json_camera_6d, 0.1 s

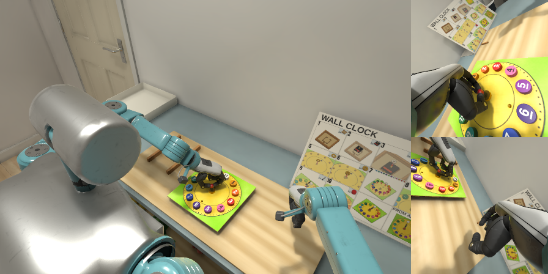R 248 221 753, 4 78 63, 9 -63 77, 12, tips 17 28 107, 18 66 108, 7 43 74. L 24 179 961, 5 78 62, -96 20 -17, 1, tips 17 -35 105, 19 -57 106, 6 -44 63. Base. Camera 801, -4 -78 -62
{"right": {"position": [0.248, 0.221, 0.753], "rotation": [-0.995, -0.023, 0.098, 0.090, -0.627, 0.774], "gripper": 0.012, "thumb": [0.017, 0.028, 0.107], "index": [0.018, 0.066, 0.108], "middle": [0.007, 0.043, 0.074]}, "left": {"position": [0.024, 0.179, 0.961], "rotation": [0.259, 0.593, -0.763, -0.964, 0.203, -0.169], "gripper": 0.001, "thumb": [0.017, -0.035, 0.105], "index": [0.019, -0.057, 0.106], "middle": [0.006, -0.044, 0.063]}, "base": [0.000, 0.000, 0.000]}

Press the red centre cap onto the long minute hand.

{"right": {"position": [0.248, 0.221, 0.753], "rotation": [-0.995, -0.023, 0.097, 0.091, -0.627, 0.774], "gripper": 0.012, "thumb": [0.017, 0.027, 0.107], "index": [0.018, 0.066, 0.108], "middle": [0.007, 0.044, 0.073]}, "left": {"position": [0.023, 0.178, 0.961], "rotation": [0.260, 0.594, -0.762, -0.965, 0.197, -0.175], "gripper": 0.000, "thumb": [0.019, -0.048, 0.099], "index": [0.022, -0.044, 0.099], "middle": [0.006, -0.045, 0.063]}, "base": [0.000, 0.000, 0.000]}
